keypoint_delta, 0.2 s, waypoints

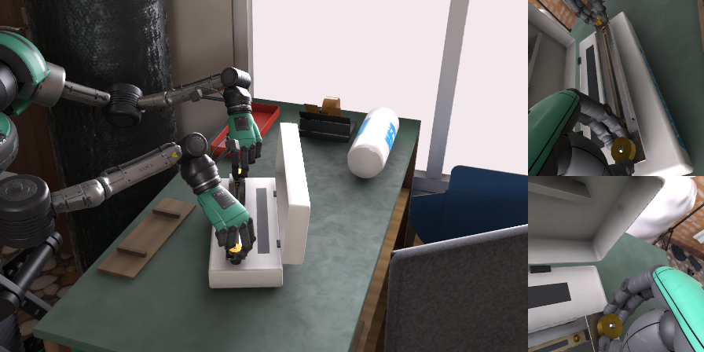R -63 762 1017, -1 100 1, 74 1 -67, 19, tips 15 29 124, 24 63 125, 6 61 125, -10 42 57, -22 41 51. L -68 761 1328, -1 100 0, -20 0 98, 18, tips 16 -29 124, 25 -63 126, 5 -60 125, -10 -41 58, -21 -40 52. Base. Camera 847, 0 50 86, 100 1 0

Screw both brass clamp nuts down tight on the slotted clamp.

R500500502519500493479499500t503517495i499492498m500493498r500502499l501499501 L501498501513501485485501515t499487496i498512496m501508497r499499499l500500500 B500500500
